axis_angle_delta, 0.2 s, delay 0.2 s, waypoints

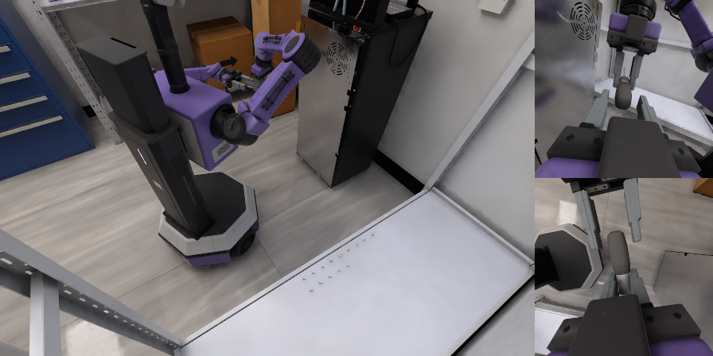R 441 -25 685, 0 24 -97, 100 1 0, 25. L 439 45 679, 0 -100 -1, -100 0 0, 51. Base. Camera -403 -727 1312, 51 41 -76, 60 -80 -3

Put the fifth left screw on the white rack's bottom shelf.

right position: 0.0 -2.1 0.0; rotation: 0.44 -0.28 -0.85 0.8; gripper: 0.0
left position: -5.9 5.9 -3.4; rotation: 0.35 0.90 -0.25 10.4
base: 0.0 0.0 0.0
